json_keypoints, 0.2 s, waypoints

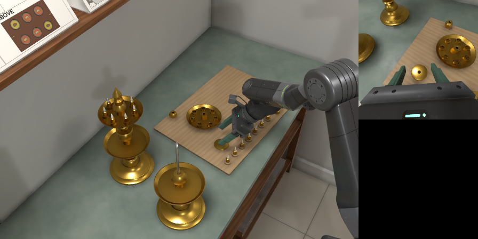R 553 -369 872, 62 17 -77, 26 -97 0, 67. Base. Camera 346 550 1912, 26 -65 -72, -94 -34 -4
{"arm": {"points": [478.9, -388.9, 964.3, 542.2, -326.8, 872.3, 564.6, -411.3, 872.2]}, "base": [0.0, 0.0, 0.000]}

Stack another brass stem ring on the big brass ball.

{"arm": {"points": [479.4, -388.9, 935.1, 542.7, -326.8, 843.1, 565.1, -411.3, 843.1]}, "base": [0.1, -0.1, 0.000]}
